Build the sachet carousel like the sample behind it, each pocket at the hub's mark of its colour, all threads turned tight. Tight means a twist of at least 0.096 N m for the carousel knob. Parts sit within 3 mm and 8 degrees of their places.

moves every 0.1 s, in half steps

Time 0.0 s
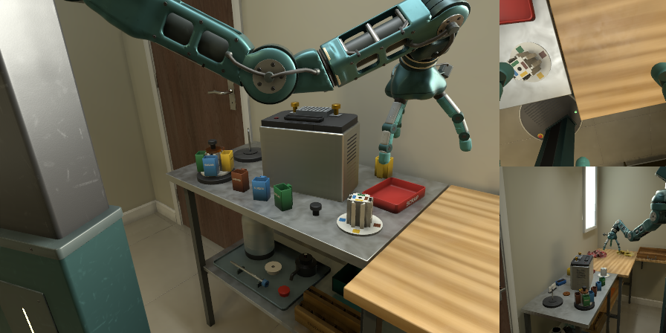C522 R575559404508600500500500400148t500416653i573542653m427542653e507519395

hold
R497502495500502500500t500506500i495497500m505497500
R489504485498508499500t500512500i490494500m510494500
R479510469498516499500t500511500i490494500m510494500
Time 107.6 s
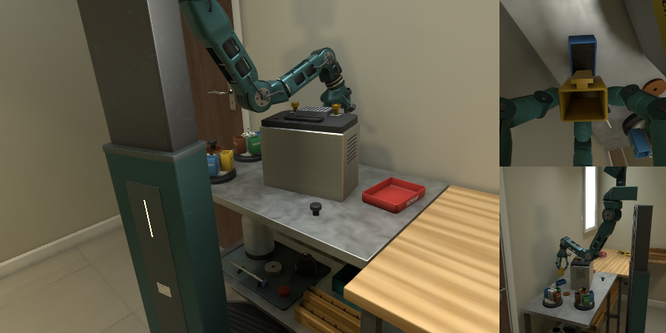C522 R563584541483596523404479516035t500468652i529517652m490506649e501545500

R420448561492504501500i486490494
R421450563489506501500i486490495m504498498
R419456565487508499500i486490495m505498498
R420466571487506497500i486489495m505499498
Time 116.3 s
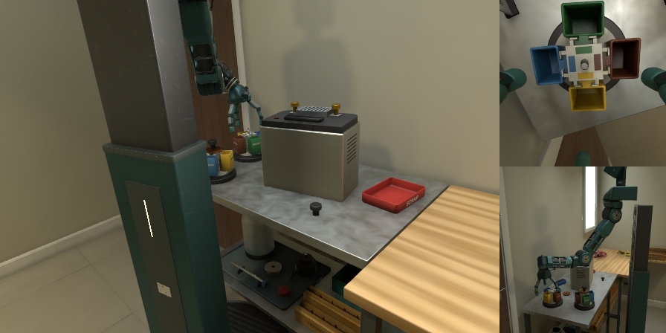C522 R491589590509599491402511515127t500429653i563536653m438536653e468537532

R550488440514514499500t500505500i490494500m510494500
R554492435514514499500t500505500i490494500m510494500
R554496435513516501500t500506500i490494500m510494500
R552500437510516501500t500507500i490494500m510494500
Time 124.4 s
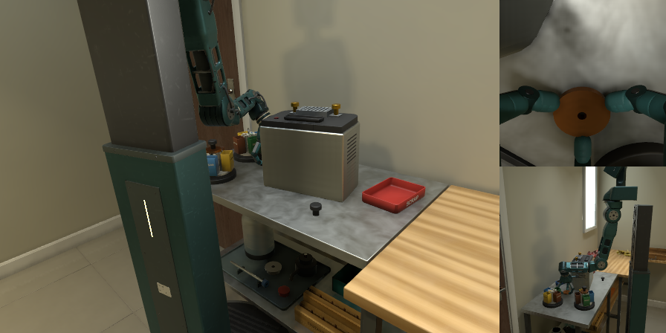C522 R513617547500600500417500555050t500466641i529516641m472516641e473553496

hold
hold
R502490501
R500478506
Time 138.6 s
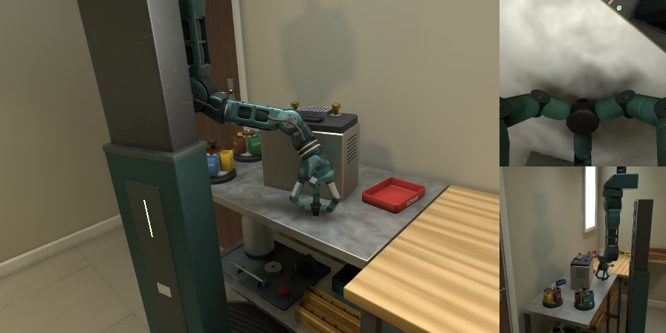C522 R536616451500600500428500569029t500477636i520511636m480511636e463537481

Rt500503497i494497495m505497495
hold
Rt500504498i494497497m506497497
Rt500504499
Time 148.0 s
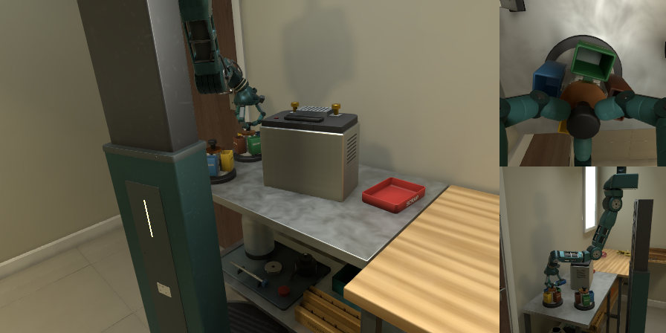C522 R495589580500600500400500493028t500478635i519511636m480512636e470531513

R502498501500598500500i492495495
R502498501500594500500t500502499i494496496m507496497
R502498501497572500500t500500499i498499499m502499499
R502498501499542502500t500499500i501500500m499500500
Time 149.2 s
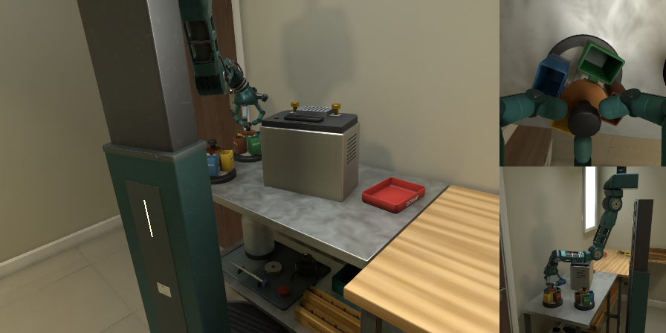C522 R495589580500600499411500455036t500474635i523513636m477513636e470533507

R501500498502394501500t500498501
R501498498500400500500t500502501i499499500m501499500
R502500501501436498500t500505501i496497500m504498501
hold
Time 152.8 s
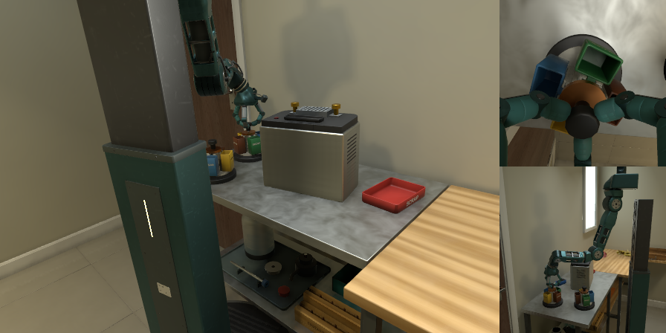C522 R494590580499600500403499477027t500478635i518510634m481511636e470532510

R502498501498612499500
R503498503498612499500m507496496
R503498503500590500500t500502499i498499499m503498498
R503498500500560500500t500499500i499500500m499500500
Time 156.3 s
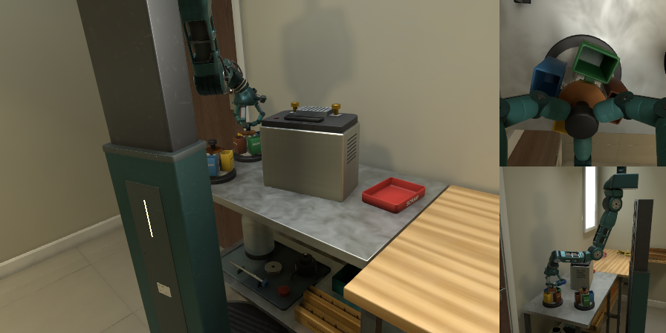C522 R494590580499600500401499484027t500478635i517510635m480511635e470532511

R503498503500610500500
R503498503498608499500t500503498i496498498m505497497
R504498501498582499500t500501499i498499499m502499499
R504498501500548500500t500499500i501500500m499500500
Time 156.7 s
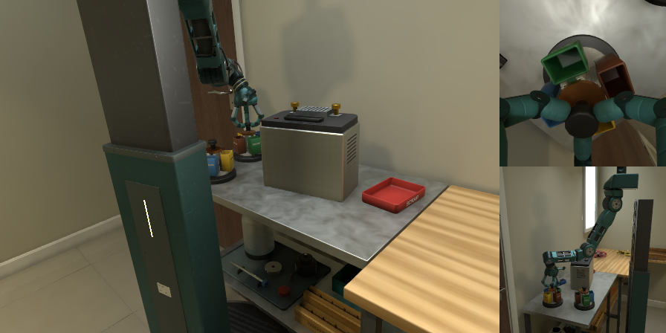C522 R494590580501600500416501554027t500478635i518510635m481511635e472525524

R503500500500504503500t500498500m499501500
R503500500500464503500t500498500i501501500m498501500
R501500498500428503500t500497500i501501499m498501500
R500502500500402500500i501501499m498501500
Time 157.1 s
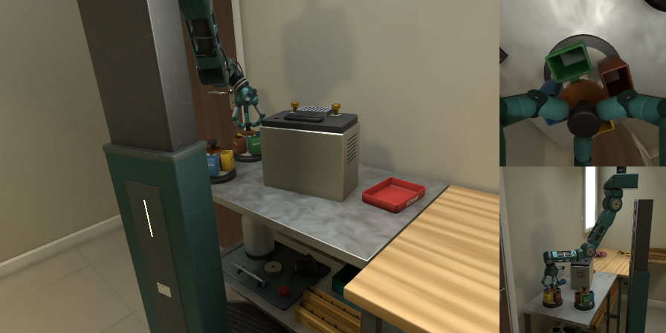C522 R495589580500600500407500536032t500476635i520512635m479512636e471527521

R500502500500392500500
R498500499500390500500t500499500
R500500497502390501500i501501500
R501500498502392501500t500499501i502501502
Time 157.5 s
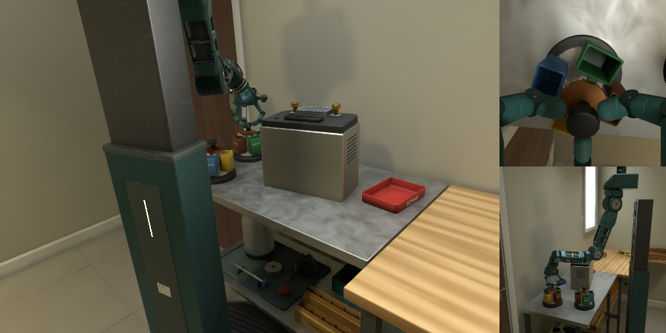C522 R495590580499600499410499457034t500474635i521512634m478513636e470533507

R501500498500394500500m499501501
R500500500501398498500t500502501i500500502m501500501
R502500501503432500500t500505501i496498501m504498501
Rt500505500
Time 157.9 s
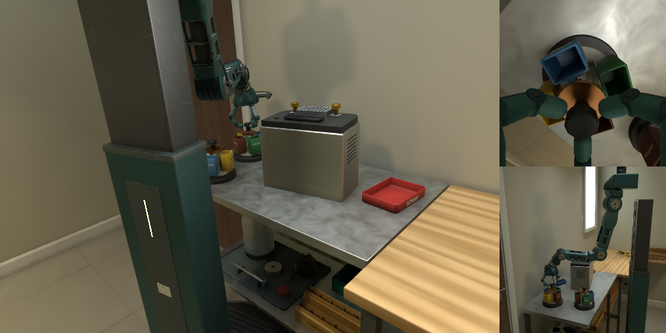C522 R495589580500600500457500410033t500475637i522513637m478513637e472535500

R500500500500502500500t500501500i498499500m502499500
R500500500500514500500t500500499i498499498m503499498
R501500498500544500500t500501498i497498497m504498497
R501500498500580500500t500502498
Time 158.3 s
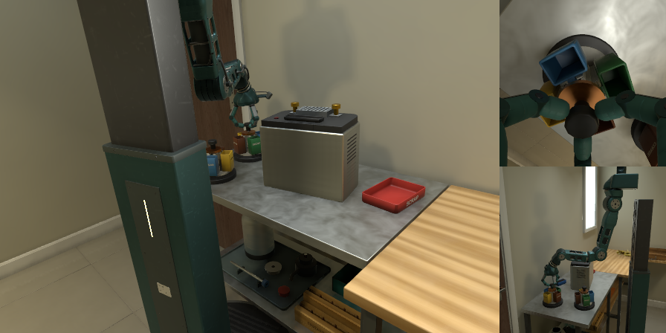C522 R495590580500600500445500416029t500477636i519511636m480512636e471535501

R500500500500602500500t500503498i497498498m505497497
R502500501498610499500i497498498
R502498501498612499500t500504498i496498498m506496496
R502498501500610500500t500504498m507496495
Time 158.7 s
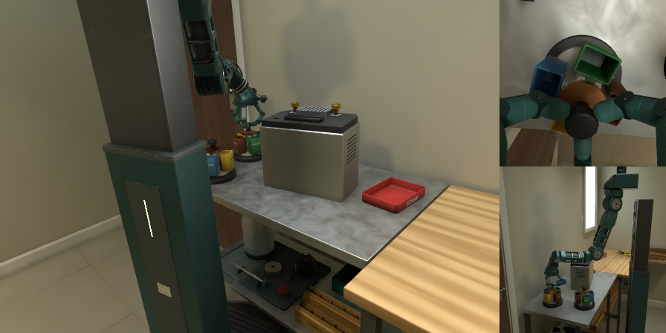C522 R494590580500600500402500479027t500478635i518510635m480511636e470532511

R502498501500610500500t500504498i495497497m508495495
R503498503500610500500m507496496
R504498501500588500500t500502499i498499499m503498498
R504498501500556500500t500499500i500500501m499500500
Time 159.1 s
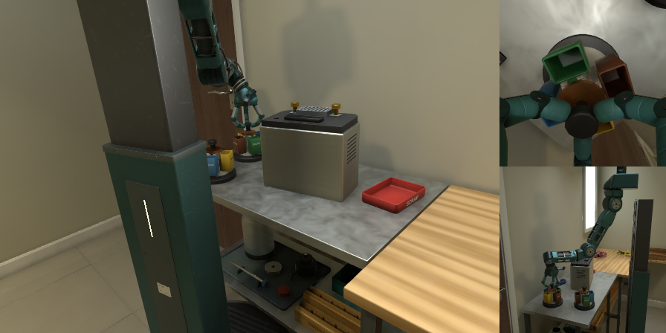C522 R494590580501600501414500552027t500478635i518510635m481511636e472526524

R503498500499514502500i501500500m499501500
R503500500499472502500t500498500i501501499m498501500
R503502500500434503500t500497500i501501499m498501500
R500502500500406503500t500497500i501501499m498501500
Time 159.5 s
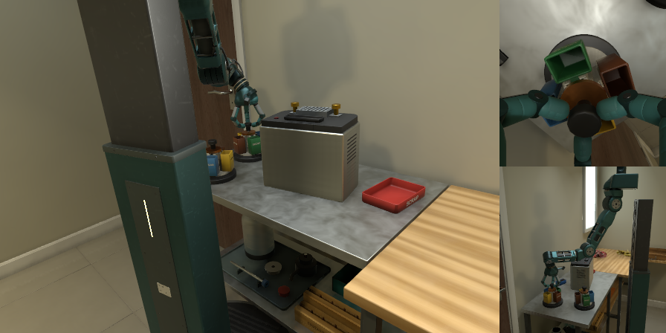C522 R495590580500600500408500539032t500476635i521512635m479512636e471527522

R498500499500394500500
R498500499500390500500
R500500497500390500500i501501500
R501500498502390501500t500499501i502501501m499501500
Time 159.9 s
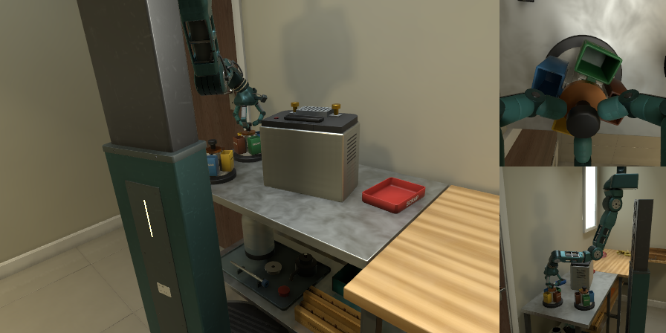C522 R495590580500600499408499461034t500474635i521512635m478513636e470533508

R501500498502392501500
R501500498503396500500t500501501i501501502m500500501
R502500501501424498500t500505501i497498501m504498501
Rt500505500
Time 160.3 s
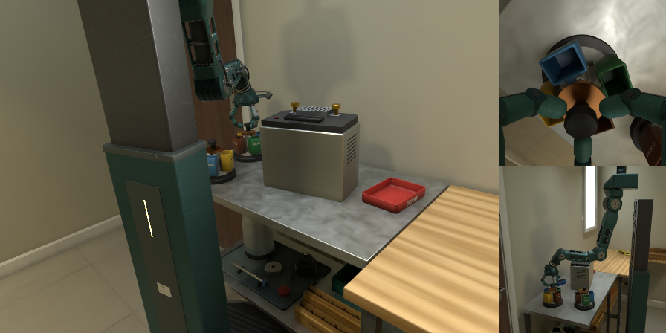C522 R495590580500600500456500410035t500475636i523513637m478513637e472535500

R502500501500498500500t500504500i496497500m505497500
R500500500500510500500t500500499i499499499m502499498
R500500497500538500500t500501498i497498497m504498496
R501502498500574500500i498499498m503498497
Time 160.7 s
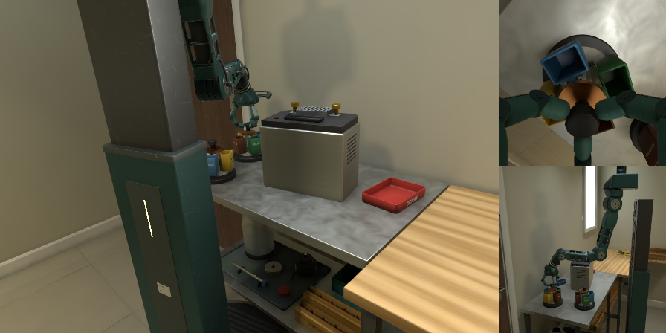C522 R495590580500600500447500415029t500477636i519511636m480511636e471535501

R500500500500598500500t500502498i497498498m504498497
R500500500500608500500t500503499m504497498
R502500501500612500500i497498498m505497497
R502498501500612500500t500504498i496498498m506496497
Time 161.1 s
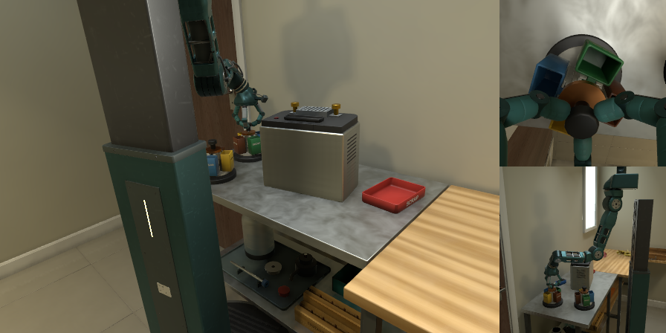C522 R494590580499600500403499475027t500478635i518510635m480511635e470532510

R502498501500610500500t500504498i495497497m507496496
R502500501498610499500
R503498500498594499500t500502499i498498499m503498498
R503498500500564500500t500499500i500500501m499500500
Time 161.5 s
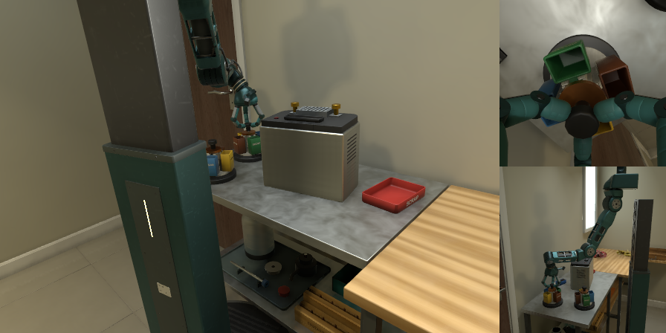C522 R494590580501600500413501550027t500478635i518510635m481511635e472526523

R503498500499522502500i501501500
R503500500500478503500t500498500i501501500m498501500
R503502500500440503500t500497500i502501499m498501500
R500502500500412503500t500497500m497501500
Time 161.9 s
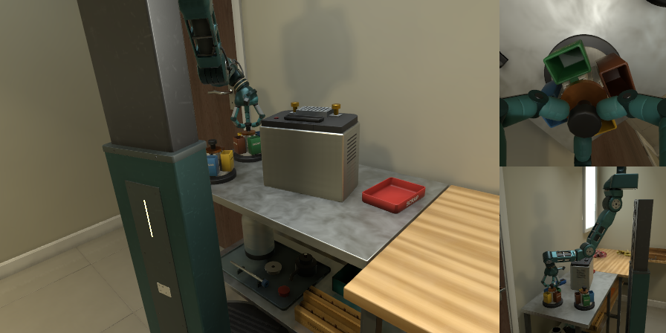C522 R495590580500600500409500542032t500476635i521512635m479512636e471526522

R500500500500396500500i501501499
R498500499500390500500m499500500
R498500499502390501500t500499500
R501500498502390501500i501501501
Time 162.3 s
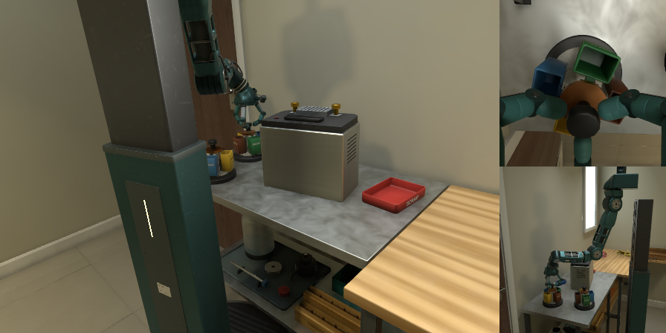C522 R495590580499600499406499465035t500474635i522512634m477513636e470532509

R501500498501392498500t500499501m499500501
R501500498501394498500t500499501i502501502
R500500500503416500500
R502500501503456500500
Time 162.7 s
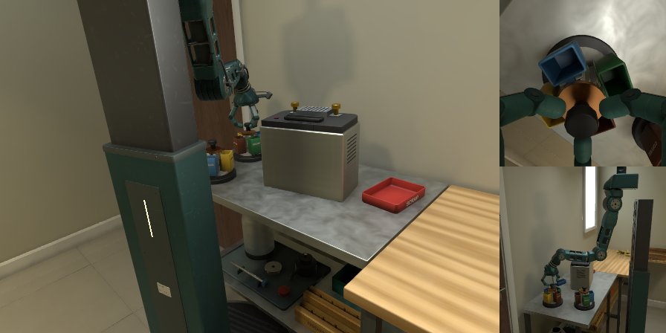C522 R495590580500600500454500411037t500473636i523513636m477513637e472535500

hold
hold
hold
R501500498499502502500t500505500i496497500m504497500
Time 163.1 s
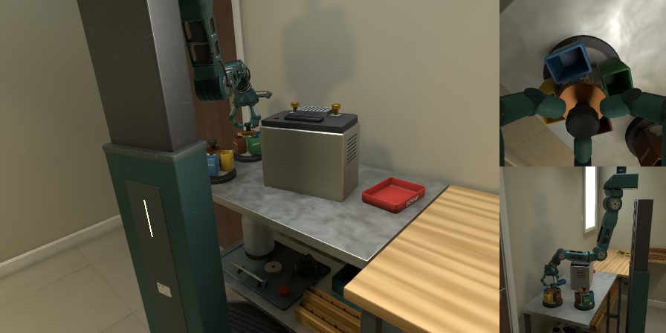C522 R495590580500600501459501409037t500473636i523514637m477513637e472535500

R500500497499504502500
R500500500500508500500t500505500i496497500m505497500
R500500500500518500500t500499500i500500499m501499499
R500500500498552499500t500500499i498499498m503498498
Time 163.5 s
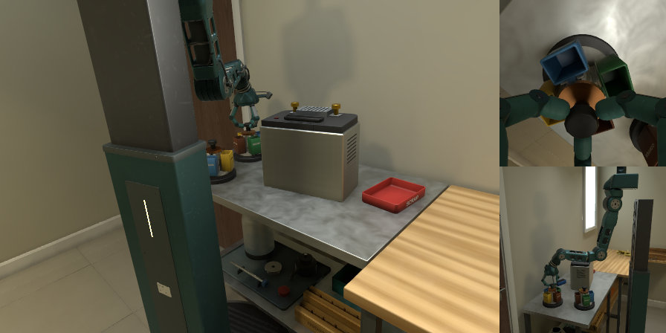C522 R495590580499600500449500414030t500476636i520511636m480512637e472535500

R500502500498586499500t500502498i495497497m506497496
R500500503500604500500t500504497i494497497m507496496
R502500501500610500500t500504497i495497497
R502500501500612500500t500505498i495497497m507496496
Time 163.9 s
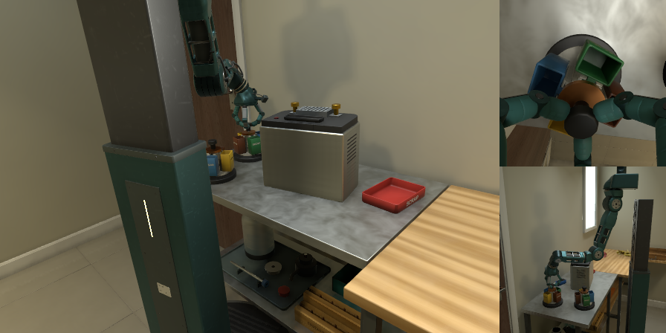C522 R494590580499600500404499473027t500477635i517510634m481511636e470533508

R503498503498610499500
R504498501498610499500
R504498501500608500500t500503499i496497498m506496497
R504498501500584500500t500501499i498499499m502499499
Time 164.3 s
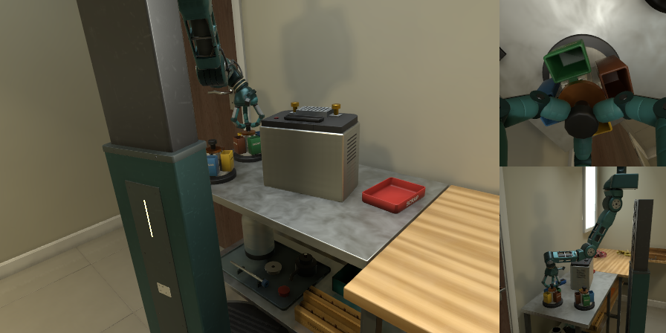C522 R494590580500600501413500549026t500478636i518510635m481511636e471527522

R506498500499550502500t500499500i500500499m499500500
R504500498499504502500t500498500i501500500
R503500500499464502500t500498500i501500500m498501500
R500500500500426503500t500497500i501500500m498501500
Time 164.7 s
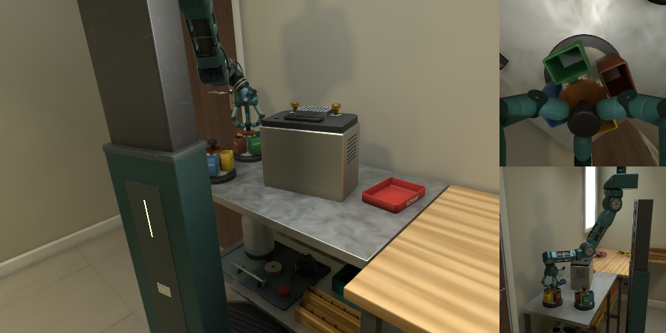C522 R495590580500600500410500544031t500476636i520512636m479512636e472525524

R498502499500402503500i501501499m498501500
R500502497500392500500m498501500
R501500498500390500500t500499500
R501500498502390501500i502501501
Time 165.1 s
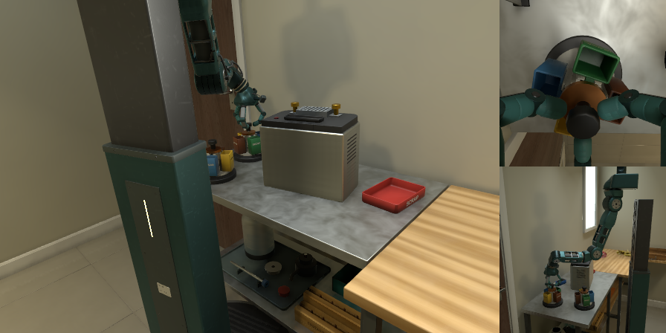C522 R495590580500600499406499467035t500474635i521512635m477513636e470532511

R500500500502390501500t500499501
R500500500503392500500
R500500500503398500500t500502501i500500501m501499500
R503500500501432498500t500506500i497498501m504498500
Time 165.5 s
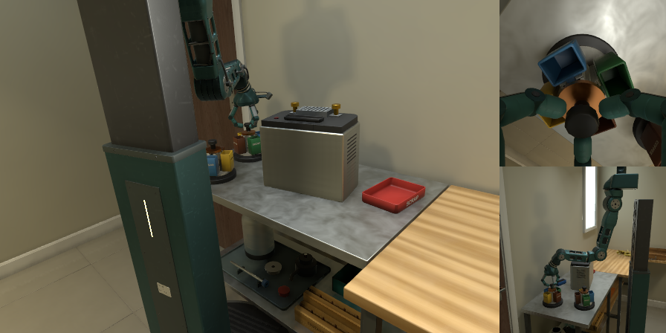C522 R495590580500600500454500411035t500474636i523513636m478513636e471535501

hold
R500500500500502500500t500504500i496498500m504498500
R498500499500514500500t500499500i499499499m502499499
R498500499499546502500t500500498i498499497m504498497
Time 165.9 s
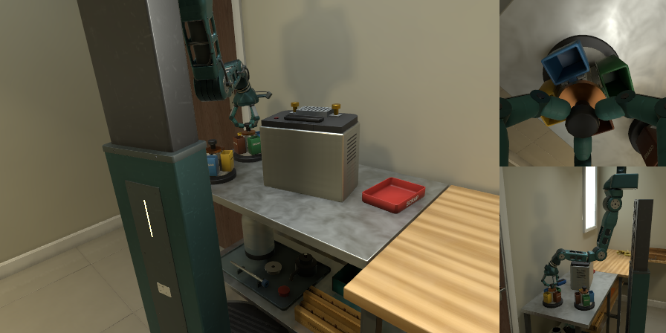C522 R495590580500600500451500413029t500477637i519511636m480512637e472535500

R501502498499582502500t500501498i498499498
R502500501500602500500
R502500501500608497500t500502499i498499499
R502500501498612499500t500503499i497498499m504498498
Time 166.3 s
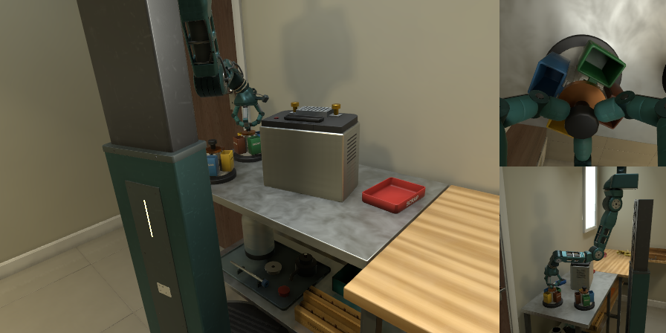C522 R494590580500600500405500469028t500478635i518511635m480511635e470533507

R502498501500612500500t500503498i497498498m505497497
R502498501500610500500t500504498i496497498m506496497
R502498501500610500500
R503498500500588500500t500501499i498499499m502499499
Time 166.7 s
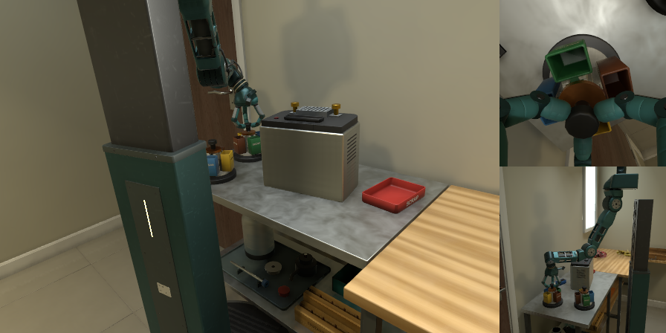C522 R494590580500600501412500547027t500478635i518510635m481511636e471527521

R503498500500558500500t500499500i501500500m499500500
R503500500499514502500t500498500m499501500
R503500500499470502500t500498500i501501500m498501500
R501500498499432502500t500497500i501501500m498501500
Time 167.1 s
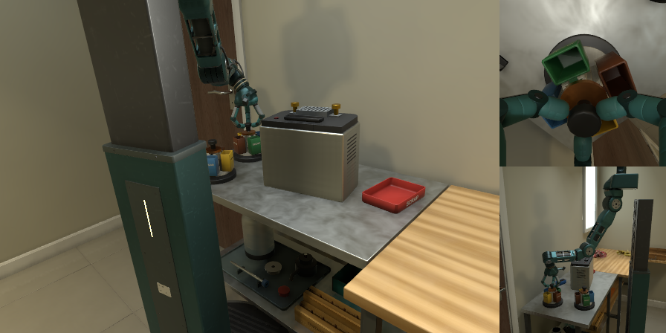C522 R495590580500600500411500546031t500476635i520512635m479512636e472525524

R498502499499406502500i501501500m498501500
R500502500502394501500t500498500i501501499
R500500500502392501500i502501500
R500500497500392500500t500499501
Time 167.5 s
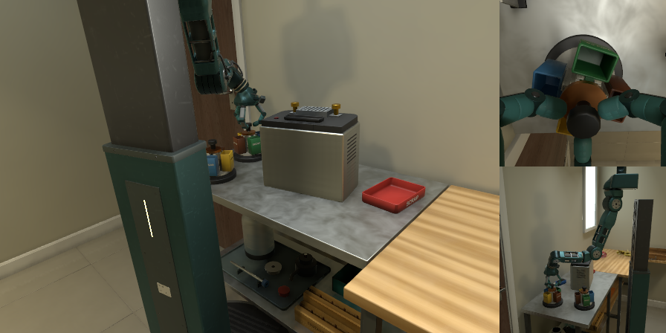C522 R495590580499600500404499471035t500474635i522513635m478513636e470532511

R500500497500390500500t500499501i502501501m499501500
R501500498502392501500m499501501
R502500501503394500500t500501500
R502500501501424498500t500506501i497498501m504498501
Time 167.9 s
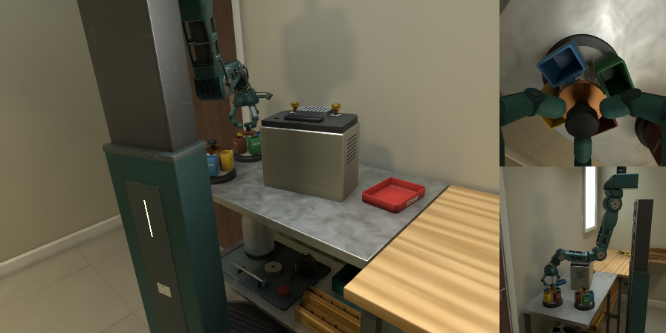C522 R495590580500600500452500412037t500474636i523513636m477514637e471535501

R503500500501468498500t500505500
R500500500500498500500t500504500i496498501m505497500
R500500500500510500500t500499500i499500500m501499499
R501500498500536500500t500501498i498499498m504498497
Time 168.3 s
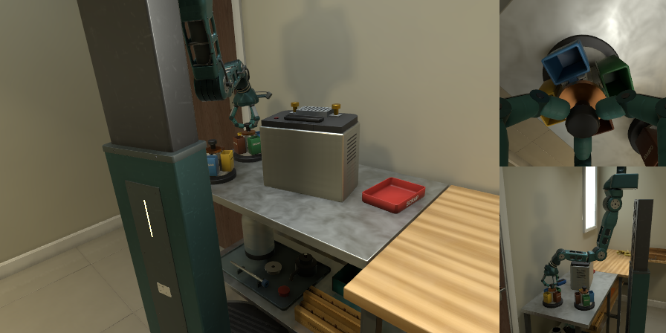C522 R495590580500600500453500412030t500477637i520511637m480512637e472535500

R501500498500574500500t500502498i496498497m505497497
R500500500500600500500t500503498m505497497
R502500501500610500500t500504498i496498498m506497497
R502500501500610500500t500505498i496498498m506496497
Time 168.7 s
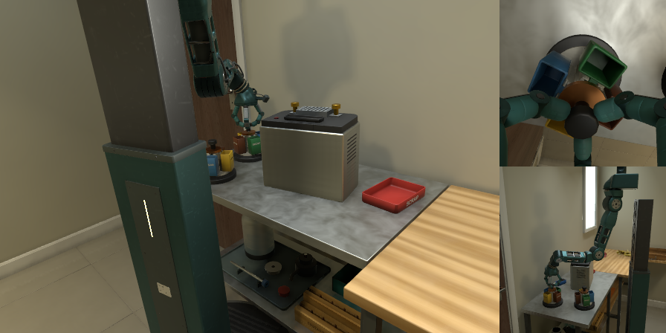C522 R494590580500600500406500465027t500478636i518510635m480511636e470533507

R502500501500610500500i495497498m507496496
R502498501500612500500t500505498i495497497m508495496
R502498501498612499500t500505497i494496496m508495495
R503500500497594500500t500502499i497498499m504497498
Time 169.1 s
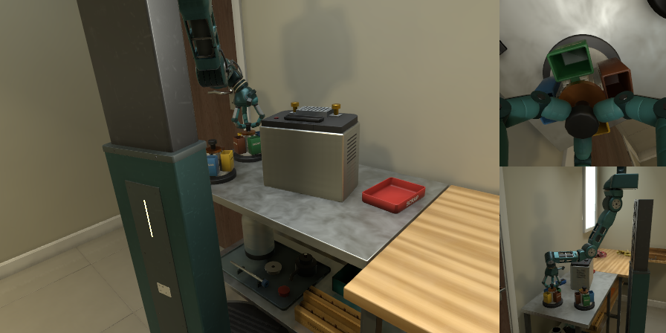C522 R494590580501600500410501544026t500479636i518510635m481511636e471527520

R503500500499564502500t500499500i500500501m500500499
R503498500499522502500i501500500m499501500
R503500500499478502500t500498500i501501500m498501500
R503502500500440503500t500498500i502501499m498501500
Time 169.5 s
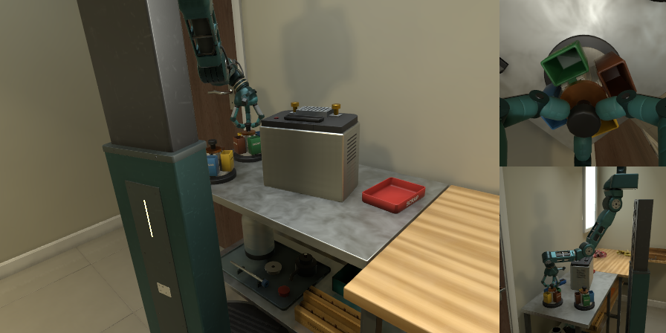C522 R495590580500600500412500548030t500477636i520512636m479512636e472525525

R500502500502412501500t500497500i502501499m498501500
R500500500502396501500t500497500i502501499m498501500
R498500499500390500500
R500500497500390500500i501501501
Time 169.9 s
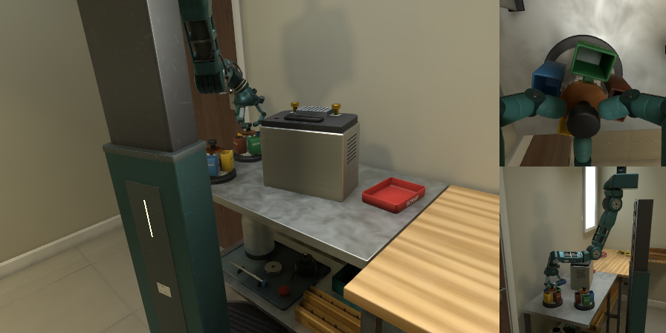C522 R495590580500600499403500474036t500474636i522513635m477513636e470531512

R501500498500390500500i501501501
R501500498502392501500
R501500498502394501500
R502500501503416500500
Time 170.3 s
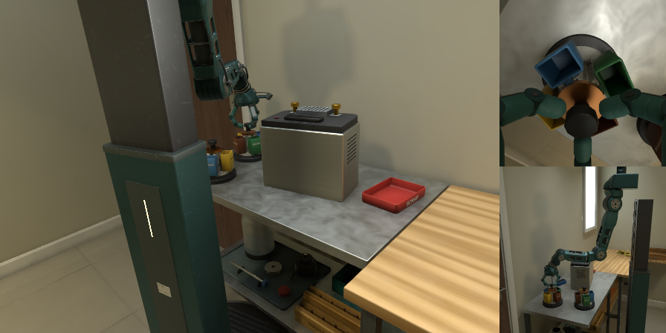C522 R495590580499600500449499414037t500473636i523513636m477513637e471535501

R502500501501456498500
hold
Rt500499501i501500501
hold
